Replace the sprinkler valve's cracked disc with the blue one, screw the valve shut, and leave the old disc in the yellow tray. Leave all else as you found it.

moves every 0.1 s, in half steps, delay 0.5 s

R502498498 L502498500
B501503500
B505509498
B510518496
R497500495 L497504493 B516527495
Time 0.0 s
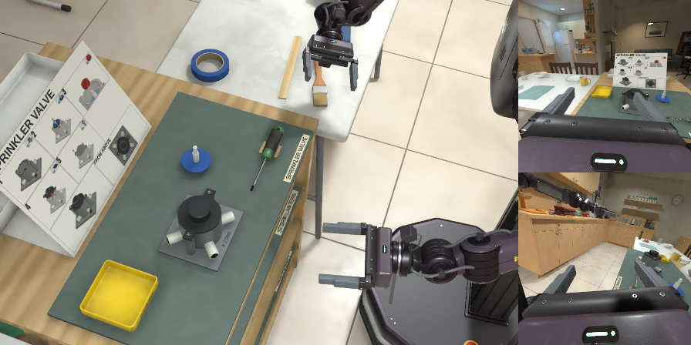C554 R546817545498507400404472500110e611753608 L530792413401507512513512598110e672770419

B520536494
B524543492
B527549491
B530553490
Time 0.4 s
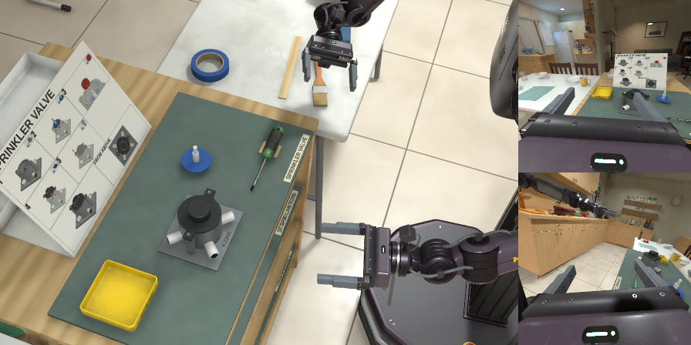C554 R545817545497507400404472500110e610752607 L529791413401507512513513598110e671770418

B532556489
B533557489
B532558489
B532557489
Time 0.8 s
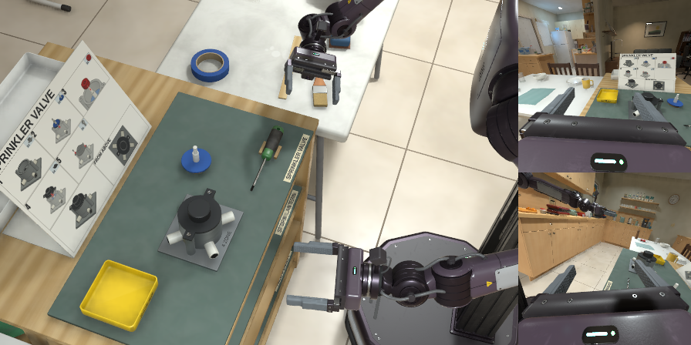C554 R532817532495507400404473503110e600753595 L513792401401507514515512598110e657771405

B531554489
B528550490
B525545492
B521538493
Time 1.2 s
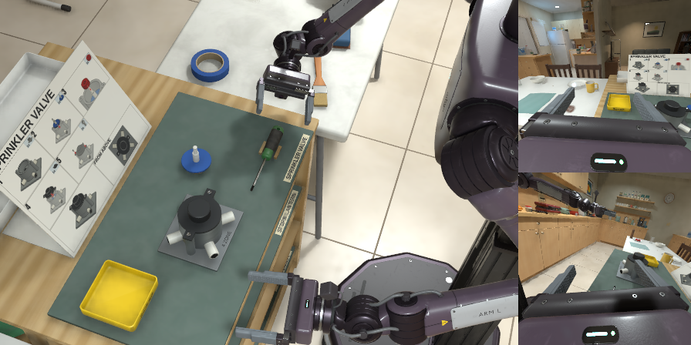C554 R513817516492507401404473506110e584753577 L490792385402507518518512598110e635771385

B517531494
B513523495
B508514497
hold
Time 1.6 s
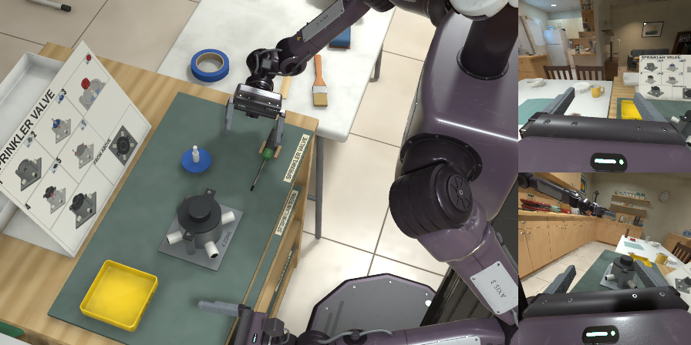C554 R495817501489508401404473509110e568753559 L467792370402507521522512597110e612770366

hold
hold
hold
hold
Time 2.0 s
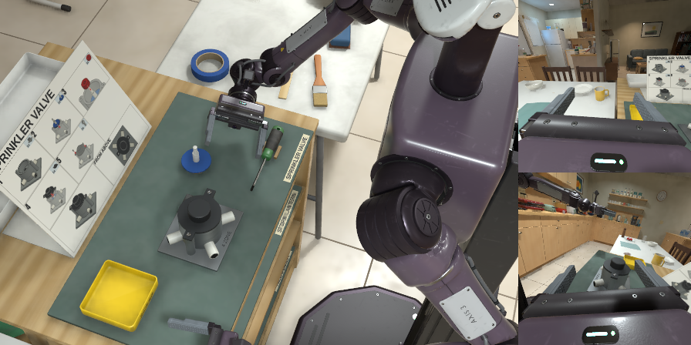C554 R486817493487508401404473510110e558752549 L456792363403507522523512597110e599770355

hold
hold
hold
hold
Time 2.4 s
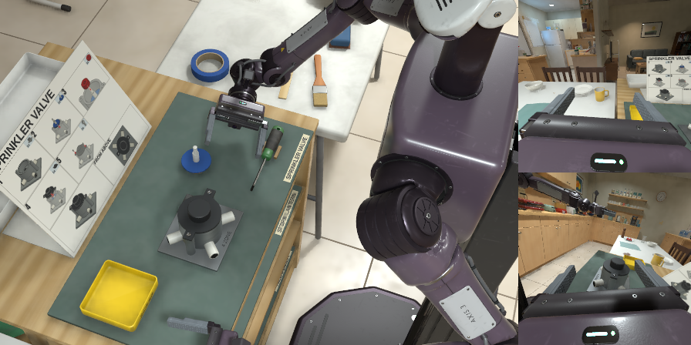C554 R486817494487507401404472511110e557752549 L456791364403507522523513596110e598770354

hold
R503496503499502496460 L505502513498504500460
R507494506500502492460 L510506531497510497460
R512490513499504484460 L518510559495516495460
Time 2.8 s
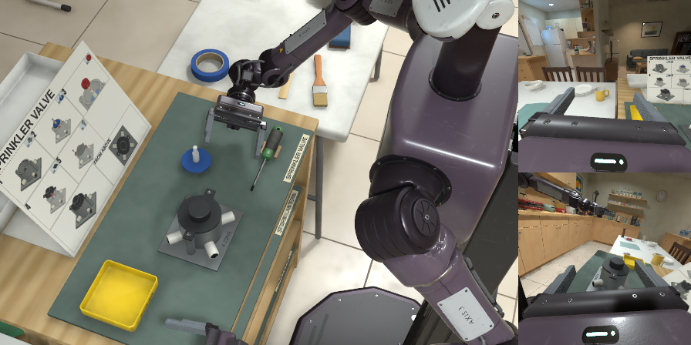C554 R485817493487507401404473510110e557753548 L455792363403507522523512596110e598770354

R516486520497508475500 L525514583493524494500
R519482525496510471462 L531518601490528492500
R521482527497510469500 L534520608490532492462e492494480
R521482527495510468500 L534522610490532492500
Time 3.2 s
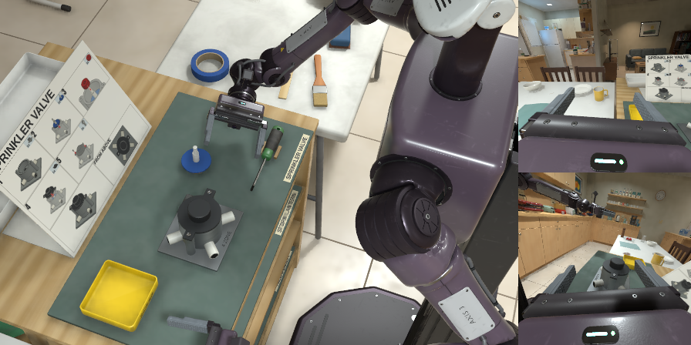C554 R486817493486507401404475511110e557752549 L456792366403508524525513596110e598770354

R519482527495510466500 L534522608490532492500
R519482525497510467500 L534522608490532492500
R519482525497510467500 L534522608490532492500e456510466
R521482525495510466500 L537522606490532490500e441508452
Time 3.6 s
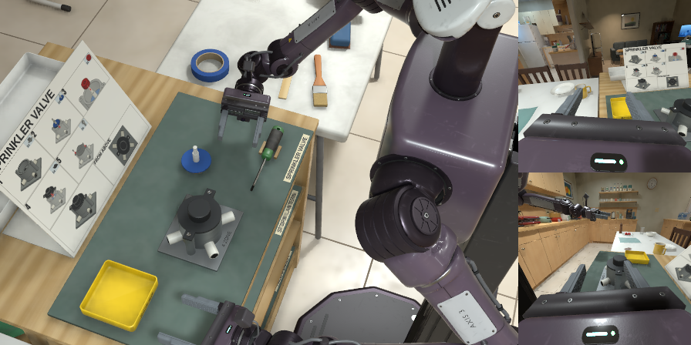C554 R489814498482508402402494518070e562748553 L462796385410515541543517589073e598767350

R521482527495510466500 L537522604488534489500e427510451
R521482527497510469500 L537522604488532491500e422518465
R521482527497510469500 L537522606490532492500e421530485
R521482527497510467500 L537520606490532492500e409534493
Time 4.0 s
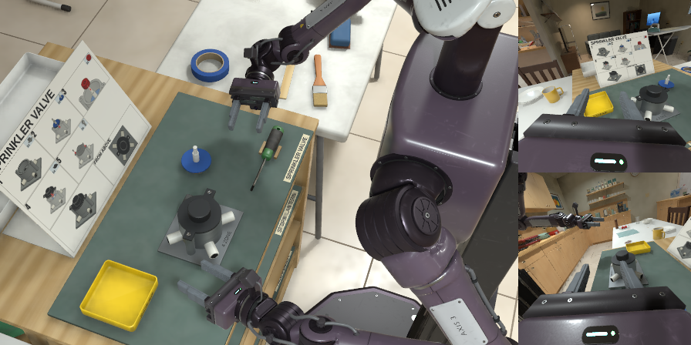C554 R493810504477511403405519525057e569743558 L469801409423524559564521574056e594768346

R521482527497510467500 L537520604490532492500e396532498
R521484525497510467500 L537522602488532489500e388530507
R521484525495510466500 L537520602488532489500e399538531
R521482525495510466500 L537520602490532492500e411542554
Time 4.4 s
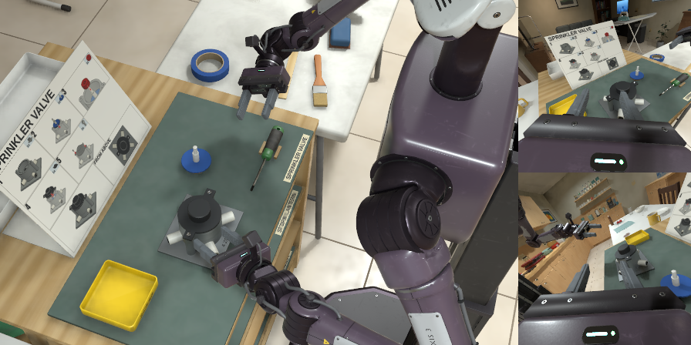C554 R497807510472514405416543531057e577737562 L477806432441535573581521555056e580770337

R521482525497510467500 L539520603490532492500e405536563
R521482525497510469500 L537518602490532490500e406532574
R521484525497510469500 L535518602490532490500e419532593
R521484525497510467500 L537518602490532490500e428526605
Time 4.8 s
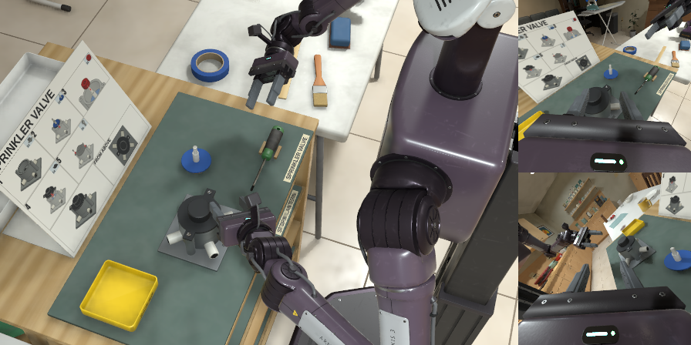C554 R502803516468519407432564536057e584731564 L485811456463545581593519532056e559777337

R521482525497510467500 L540518601490534490500e433516612
R521482525497510467500 L538518598490532490500e438506618
R523482525497510467500 L538516598490532490500e441496620
R524482523495510466500 L538514592490530492500e435478613
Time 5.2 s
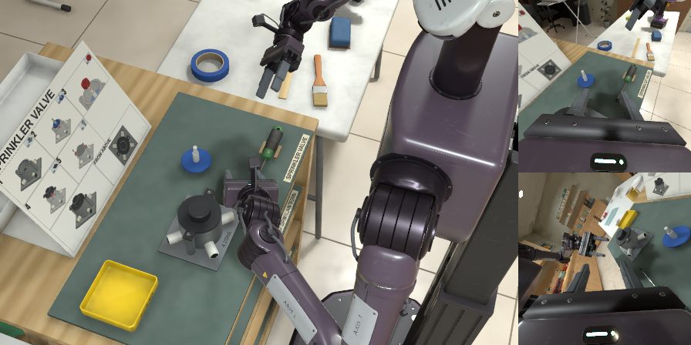C554 R506800523466524409454580538057e591727565 L493816478486554583599514507056e540785350

R522482523495510466500 L534514581491528494500e435466601
R520484521497508469500 L523510556493520494500
R519486518498508473500 L514504532497512495500
R514488511498506481500 L508500512
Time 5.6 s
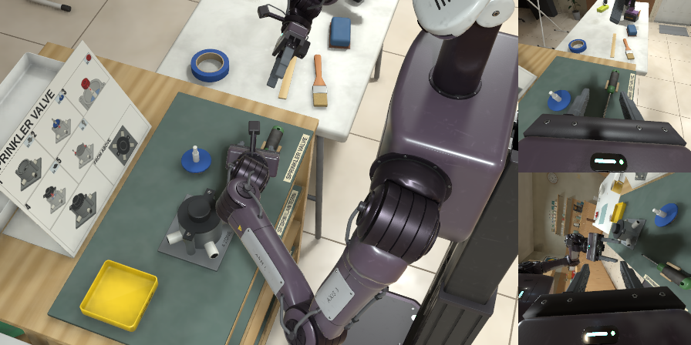C554 R510797529466530411479590539057e597723565 L501821501510560579598507482056e526789374

R509492504500502490500 L504498501500500500500
R504494501501500494500
R502498500500500498500
hold
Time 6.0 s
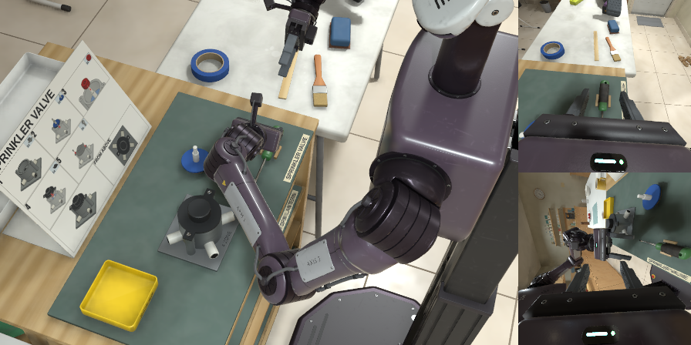C554 R515794535467535412505593536057e601721564 L507824517527564572594500465056e514784395

hold
hold
hold
R501496494 L501498494
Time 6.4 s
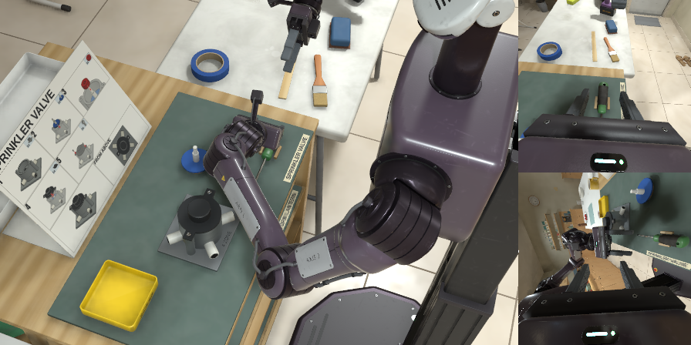C554 R516792536468538413513593535057e602720564 L507824518528564571593500464056e513783398

R502494492 L501496494
hold
R503498497
hold
hold
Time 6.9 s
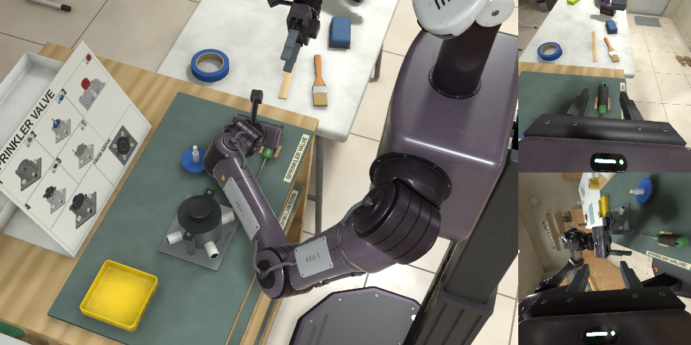C554 R516793536468537413513593535057e602720564 L507824518528564571593500464056e513783398

R503500497 L501502496
R503512497e494520501 L501514496e499512506
R501530496e494536501 L503530497e499528506
R500540498e492542500 L502540498e499538506
R500536500e494540501 L500538498e497538505
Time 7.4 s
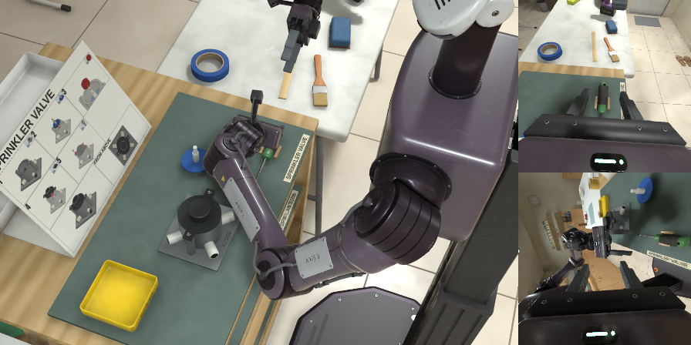C554 R516792536468537413513593535057e603720564 L507824518528564571593500464056e513783397

R502528498e496534501 L500526498e497532505
L503510497e497516505
hold
hold
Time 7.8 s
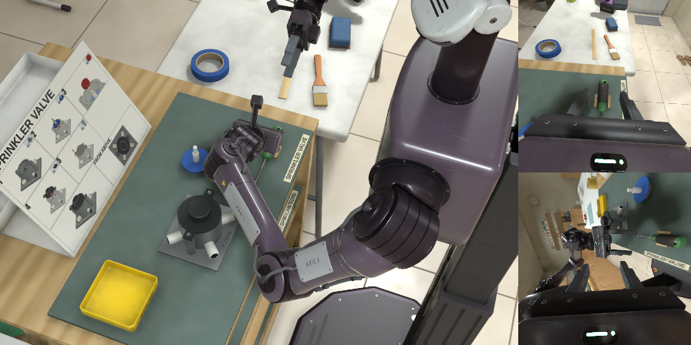C554 R517796536468538413513593535057e602724564 L507828518528564571593500464056e514786397

R501500496
L500500498
L500502500
L503508505
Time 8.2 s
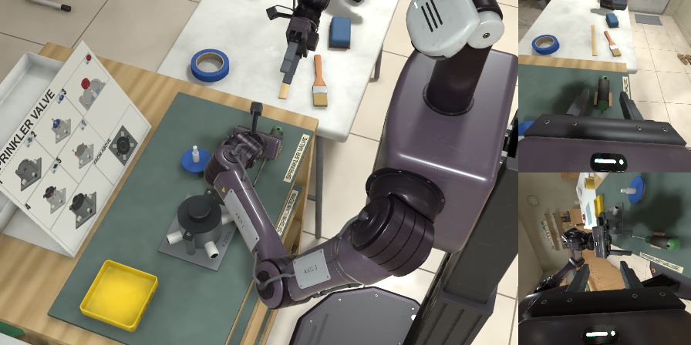C554 R516802536468537413513593535057e603731564 L507834518528564571593500464056e513793397

R503498497 L508518510e491492512
L512534521e483486521
L512550531e481480531
L513554534e484478537
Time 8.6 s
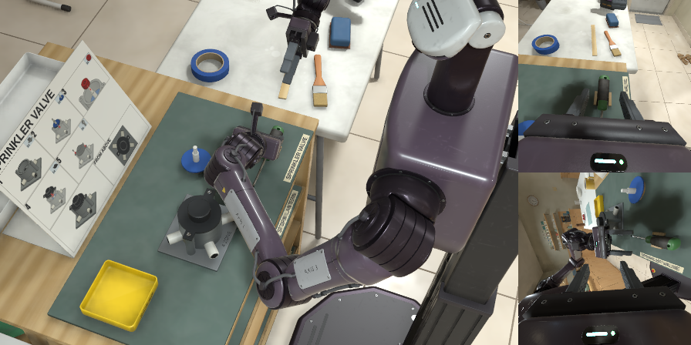C554 R516802536468537413513593535057e603731564 L507834518528564571593500464056e513793397

L512550531e485478540
L511538525e490480537
L508526518e499486533
L507518514e504490529
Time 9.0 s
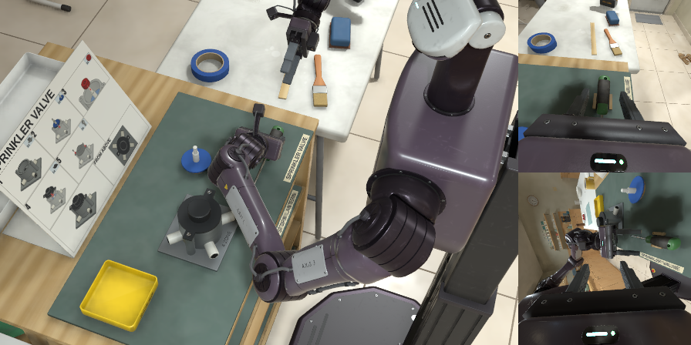C554 R517802536468538413513593535057e603731564 L509840522528564571593500464056e512792399

L508514512e503490525
L505508505
hold
hold
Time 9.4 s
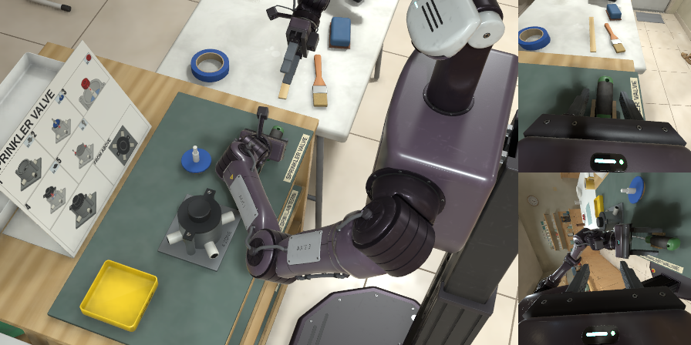C554 R516802536468537413513593535057e603731564 L511850529528564571593500464056e509787407

L501498496500500502460
L500498498500500502460
L500496498500500500460
hold
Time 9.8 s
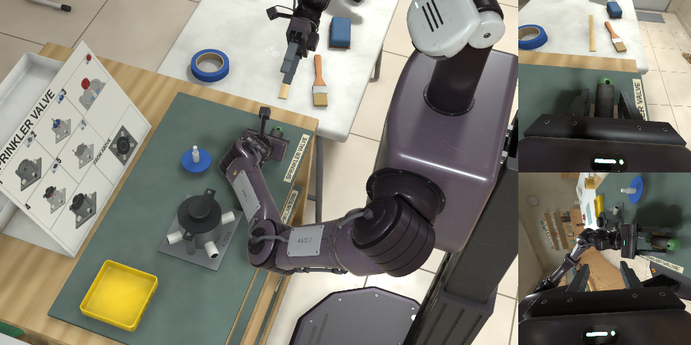C554 R517802536468537413513593535057e603731564 L512853531528564571593500464056e509786411

L501498496500500500460
L501498496500500500490
L501498496500500500490
L501498496500500500490
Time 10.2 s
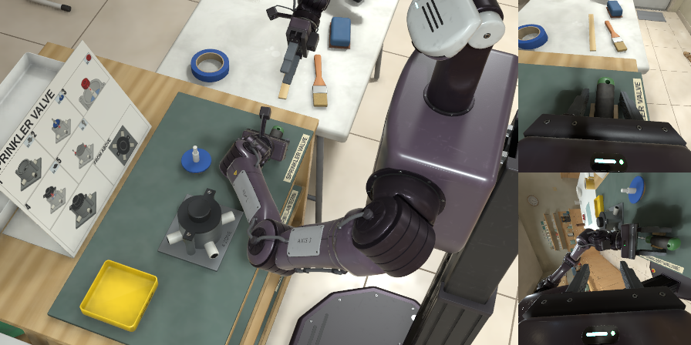C554 R517802536468537413513593535057e603731564 L512853531527565571593500464049e509786411

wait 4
L500488498
L500472498
L501452496502500500500
L502438492504500499500
L499424484511500496500
L498414473516500493500
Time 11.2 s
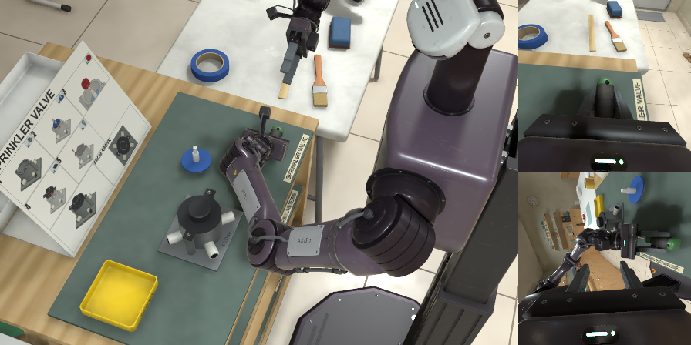C554 R517802536468537413513593535057e603731564 L512853531528565571593500464033e509786411

L496410462522498491500e495512438
L494406460527498489500e502514435
L494412460526500491500e500510441
L495422464522500492500e500506451
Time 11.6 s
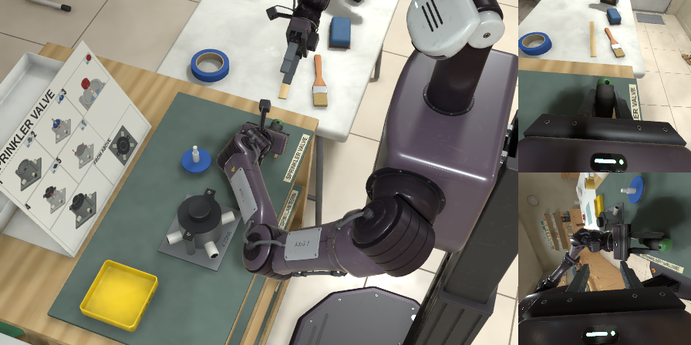C554 R516802536468537413513593535057e603731564 L512844531528564572593500464033e507786408

L497444475516500493500
L497464483509500496500
L500482492504500499500
hold
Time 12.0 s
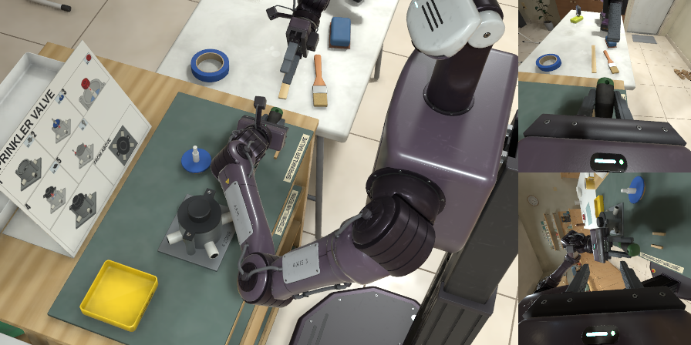C554 R516802536468537413513593535057e603731564 L511825524530550581594500465033e505788393

hold
hold
hold
R498502489
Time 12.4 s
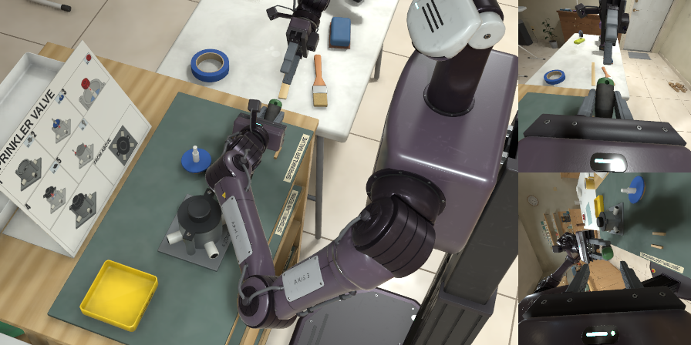C554 R517802536468537413513593535057e603731564 L510812518532538587594500466033e505789385

R492506478
R486514458
R481522445500498500500
R480524440
R480524440
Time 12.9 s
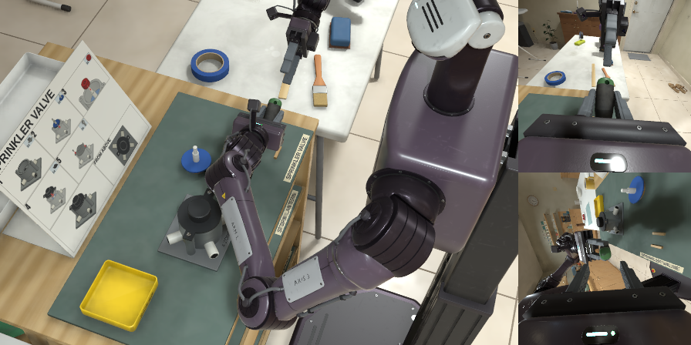C554 R517802536468537413513593535057e603731564 L510812518532538587594500466033e505789384

R484522441
R485520448
R487516456
R491512465
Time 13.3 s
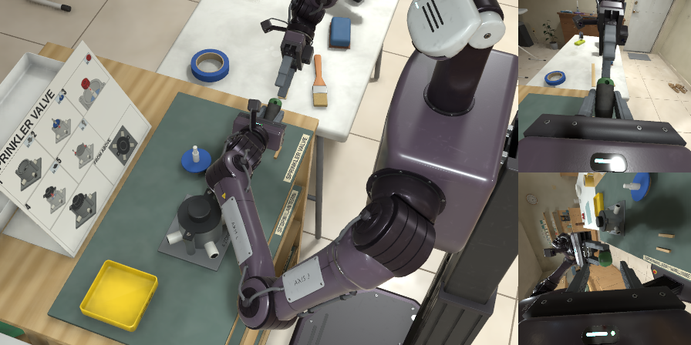C554 R513806527469537412512593535057e601732564 L510812518532538587594500466033e505789384

R493508474
R496506479
R497502487
hold
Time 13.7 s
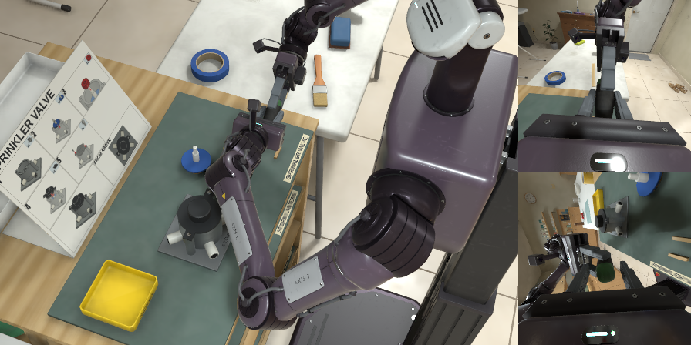C554 R509811515469537412513593535057e596735565 L510812518532538587594500466033e505789384

hold
R502500498500500500460
R502498498500500500460
R503498497500500500460
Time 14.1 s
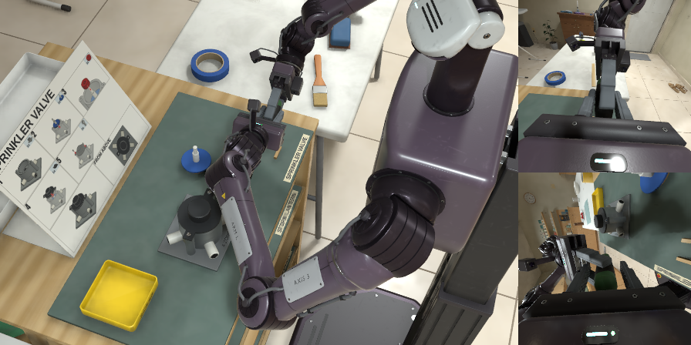C554 R507813510469537413513593535057e594736565 L510812518532538587594500466033e505789385

hold
R502498498500500500460
R500498498500500500468
hold
hold
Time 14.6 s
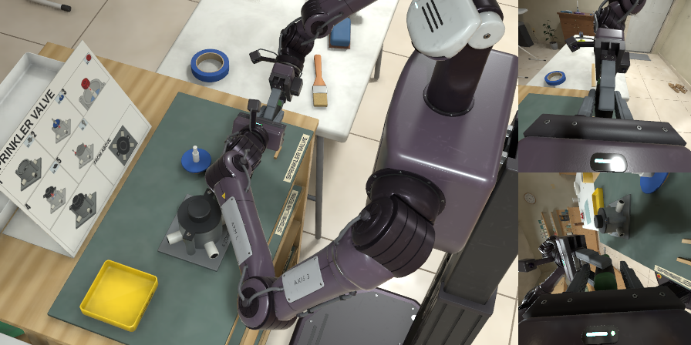C554 R507814510469537413513593535057e594736565 L510812518532538587594500466033e505789385

hold
hold
hold
hold
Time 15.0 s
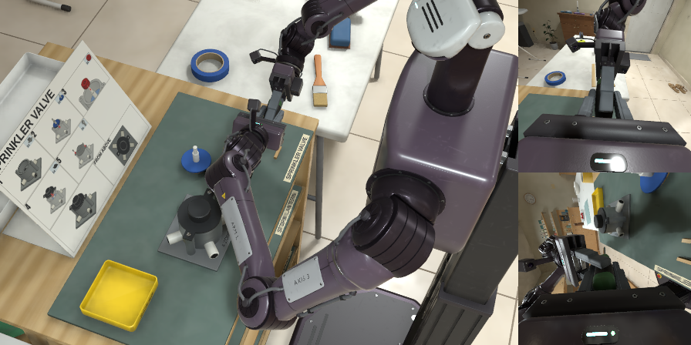C554 R507814510469537413513593535029e594736565 L510812518532538587594500466033e505789385

L503500497500500500523
hold
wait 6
L498496491
L496490483
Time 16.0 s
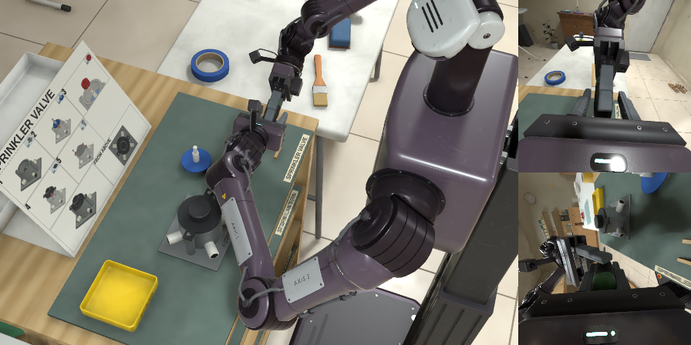C554 R507813510469537413512593535029e593736565 L510812518532538587594500466050e505789384

L490484463
R503498497 L482476441
R501494494501502496500 L474472421500496500520
R499490487503508488500 L473474408498492500500
R492478478505516475500 L472484402496488501500e517486414
R487464465507526459500 L472490400494484501500e525484411
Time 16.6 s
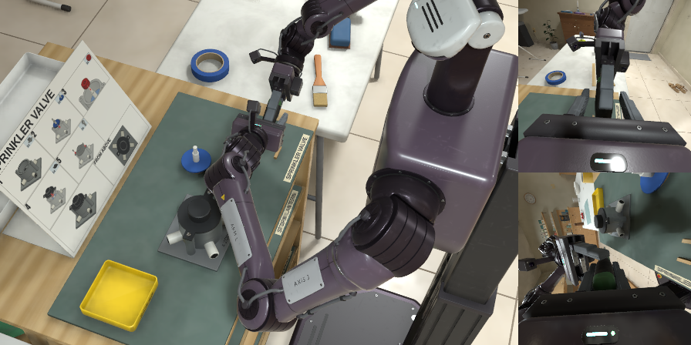C554 R507814510469537413513593535029e593736565 L509811516532538587594500466056e505789383

R481454453509534449500 L472496400494480501500
R477452446511542441500 L470500400494478501500
R471452443509548439500e467478503 L471502398492478500500
R467456442507550440500 L469506399492478500500
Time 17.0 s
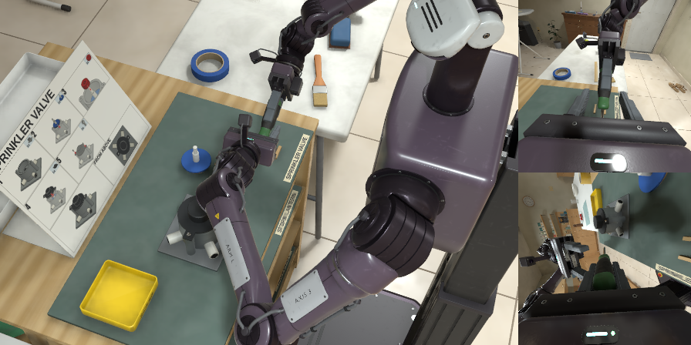C554 R506813509468539414517592535029e595736565 L504806501529539588595500469056e505786368

R467460442506554444500 L464512400492474500500
R468466440505558446500 L462520402490472500500
R467470442505560450500 L463526406490470500500
R467472442504564452500e386468469 L462532410490466500500
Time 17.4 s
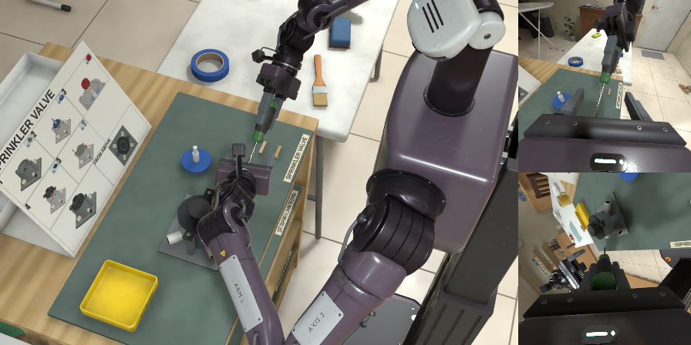C554 R502804500466557425558575531029e596733565 L497805479516544589599499483076e511781347

R466476441503566456500e382464458 L461536416490466498500
R466480441504568460500e381466444 L461540424490466498500
R465482443506570462500e382468430 L460544428490466498500
R461484443508570463500e385468416 L462544430490466498500
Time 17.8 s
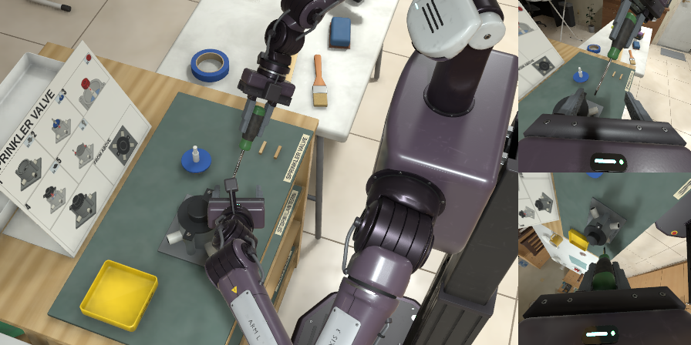C554 R495796487468575442591541502029e582728564 L489808457499550587600499502076e519766328

R457486444508570463500e390470401 L463542433490466498500
R455488445508570463500e404464387 L468540438492468498500
R454490447508572465500e422446377 L476532450492476498500
R453496451509572467500e438446368 L487520466494484499500
